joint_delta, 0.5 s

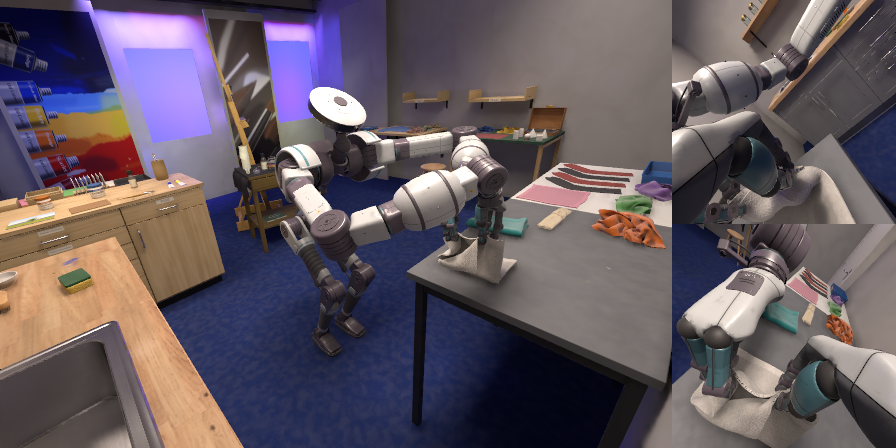R joints 115 23 -64 84 93 -84 -33, 792 41 926, 1 -11 -99, 0 99 -11, 0, tips 22 48 154, 30 67 155, 4 63 155. L joints 134 54 -101 118 108 -26 -35, 688 22 907, 29 -31 -91, -7 94 -34, 0, tips 22 -45 154, 31 -64 155, 5 -65 155. Torso joints 280. Base. Camera 1176 -866 1407, -72 57 -41, 65 76 -8

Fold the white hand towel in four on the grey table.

R502493495495496497504500t504535485i499479490m502488494 L456514551481614458350500t501479493i498515495m501505498 B500500500
